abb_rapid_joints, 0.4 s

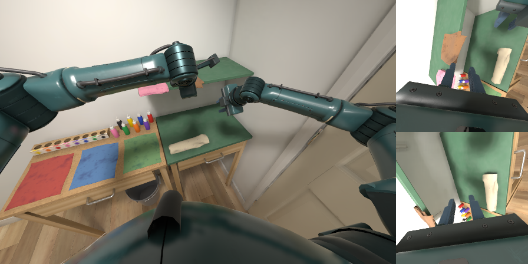R joints 75 53 -78 105 51 -57 -42, 591 -203 1096, 68 18 -71, -70 -13 -71, 32. L joints 95 10 -85 95 42 -82 -2, 570 -57 1221, 80 -13 -58, -60 -10 -80, 31. Torso joints 508. Base. Head -10 45. Camera 109 -14 1438, 70 -12 -71, -17 -98 0
T_ROB_R: MoveAbsJ [74.8,52.8,-77.9,105.5,51.3,-57.3,-41.8], vmax, fine, tool0;
T_ROB_R: g_MoveTo 32.3;
T_ROB_L: MoveAbsJ [94.6,10.3,-84.6,94.9,42.3,-82.2,-1.9], vmax, fine, tool0;
T_ROB_L: g_MoveTo 31.0;
Set_torso [508.0];
Set_base [0.0,0.0,0.0];
Set_head [-10.0,45.1];

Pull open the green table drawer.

T_ROB_R: MoveAbsJ [66.4,52.4,-82.2,105.8,35.6,-51.4,-31.7], vmax, fine, tool0;
T_ROB_L: MoveAbsJ [93.8,14.3,-86.8,100.0,36.8,-81.6,0.4], vmax, fine, tool0;
Set_head [-10.1,45.0];
